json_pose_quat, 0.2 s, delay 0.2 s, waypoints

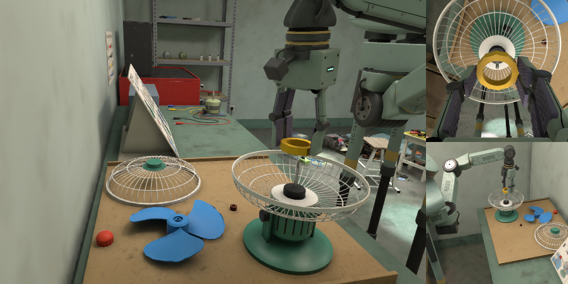R 680 150 226, -10 -2 -100, 21 -98 0, 55. Base. Camera 1044 502 380, -46 -82 -33, -88 48 5
{"arm": {"position": [0.680, 0.150, 0.226], "rotation": [0.004, 0.993, 0.107, -0.049], "gripper": 0.055}, "base": [0.000, 0.000, 0.000]}

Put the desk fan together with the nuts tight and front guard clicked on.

{"arm": {"position": [0.669, 0.150, 0.171], "rotation": [0.011, 0.984, 0.167, -0.058], "gripper": 0.043}, "base": [-0.001, 0.000, 0.000]}
